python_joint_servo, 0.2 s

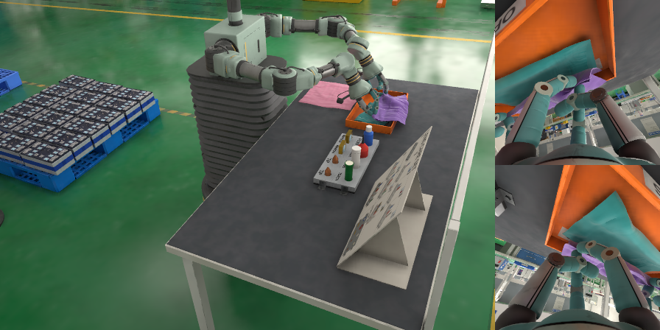R joints 87 18 -89 79 -148 89 129, 689 -74 57, 54 0 -84, 0 100 0, 11, tips 0 24 112, 7 3 146, -8 3 146. L joints 87 25 -88 83 -147 88 127, 688 121 59, 54 0 -84, 0 100 0, 12, tips 0 -25 107, 9 -5 147, -7 0 145. Torso joints 253. Base. Camera 1060 -1712 990, -43 69 -58, 88 47 -9
right.servo_j([1.523, 0.317, -1.547, 1.385, -2.590, 1.560, 2.249])
right.gripper.move(0.011)
right.move_thumb(0.000, 0.024, 0.112)
right.move_index(0.007, 0.003, 0.146)
right.move_middle(-0.008, 0.003, 0.146)
left.servo_j([1.518, 0.432, -1.538, 1.454, -2.571, 1.529, 2.220])
left.gripper.move(0.012)
left.move_thumb(0.000, -0.025, 0.107)
left.move_index(0.009, -0.005, 0.147)
left.move_middle(-0.007, 0.000, 0.145)
torso.move(0.253)
base.move(0.000, 0.000, 0.000)

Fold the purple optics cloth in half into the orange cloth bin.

right.servo_j([1.523, 0.343, -1.552, 1.464, -2.591, 1.597, 2.280])
right.gripper.move(0.007)
right.move_thumb(0.000, 0.023, 0.112)
right.move_index(0.004, 0.003, 0.144)
right.move_middle(-0.006, 0.004, 0.145)
left.servo_j([1.517, 0.456, -1.543, 1.523, -2.568, 1.565, 2.245])
left.gripper.move(0.000)
left.move_thumb(0.000, -0.025, 0.109)
left.move_index(0.003, -0.001, 0.143)
left.move_middle(-0.004, -0.002, 0.144)
